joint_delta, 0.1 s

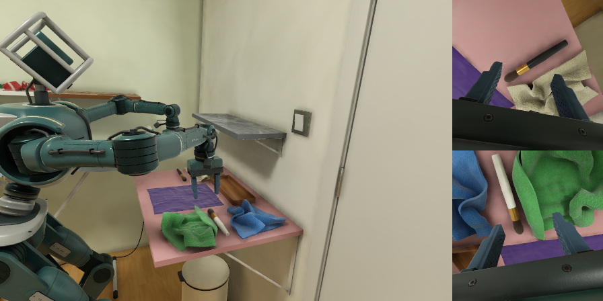R joints 102 46 -99 93 95 -86 -44, 515 -235 123, 8 -1 -100, -100 0 -8, 66. L joints 105 46 -101 92 98 -88 -3, 510 248 136, 5 2 -100, 73 68 5, 68. Torso joints 331. Base. Camera 230 -996 490, 40 88 -26, 91 -40 7

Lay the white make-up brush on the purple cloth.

R486491497484491511493494 L483493502494484515422494 B500500500
